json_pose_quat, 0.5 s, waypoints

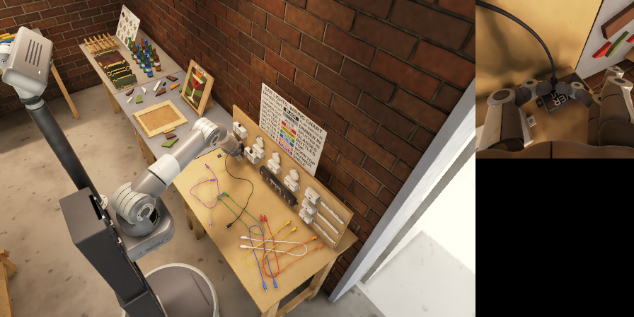R 749 389 908, 43 46 -78, -2 87 50, 5, tips 0 -17 158, 30 103 174, 0 11 160, -30 95 176. Base. Camera 19 -713 2280, 38 56 -74, 83 -56 0
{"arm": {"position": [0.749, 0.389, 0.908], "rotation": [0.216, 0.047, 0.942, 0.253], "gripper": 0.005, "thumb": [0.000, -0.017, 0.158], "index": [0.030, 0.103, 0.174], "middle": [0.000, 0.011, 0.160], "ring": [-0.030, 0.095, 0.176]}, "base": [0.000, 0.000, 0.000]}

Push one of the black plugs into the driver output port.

{"arm": {"position": [0.754, 0.391, 0.909], "rotation": [0.219, 0.045, 0.941, 0.255], "gripper": 0.000, "thumb": [0.000, -0.005, 0.150], "index": [0.030, 0.107, 0.172], "middle": [0.000, -0.008, 0.148]}}
